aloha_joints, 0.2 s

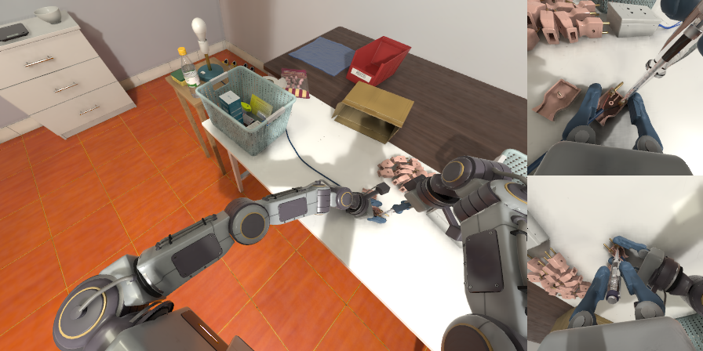R joints 123 -4 -2 46 -15 -74 -40, 555 -181 116, 6 1 -100, -83 55 -5, 12. L joints 88 -17 48 31 -5 -19 119, 568 -168 15, 42 -78 -47, -88 -47 0, 38. Torso joints 252. Base. Camera 216 37 559, 42 28 -87, 55 -83 0
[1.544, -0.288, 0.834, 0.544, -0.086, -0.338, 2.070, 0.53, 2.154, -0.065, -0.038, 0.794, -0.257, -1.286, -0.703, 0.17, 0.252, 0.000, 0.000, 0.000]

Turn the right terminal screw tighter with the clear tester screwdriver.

[1.549, -0.285, 0.834, 0.559, -0.081, -0.326, 2.073, 0.42, 2.165, -0.070, -0.026, 0.821, -0.207, -1.275, -0.627, 0.00, 0.252, 0.000, 0.000, 0.000]
